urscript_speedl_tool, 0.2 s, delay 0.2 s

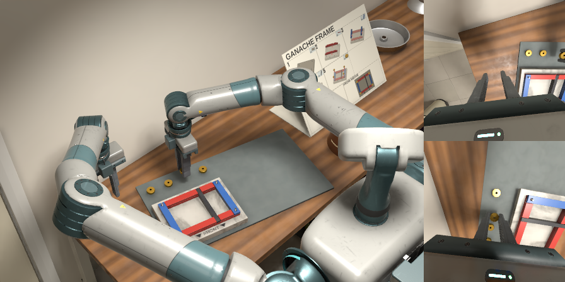R -132 1355 1227, 0 100 0, 48 0 -88, 24. L -334 1278 1063, 1 100 0, 81 0 59, 38. Base. Camera 1413, -2 71 70, 100 3 0

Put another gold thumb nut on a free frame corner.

speedl(in_tool([0.017, 0.083, -0.007, 0.00, 0.01, -2.06]), a=5) # right
rq_move(255) # right
speedl(in_tool([0.027, 0.098, 0.025, 0.00, 0.00, 0.00]), a=5) # left
rq_move(180) # left
set_base([0.000, 0.000, 0.00])
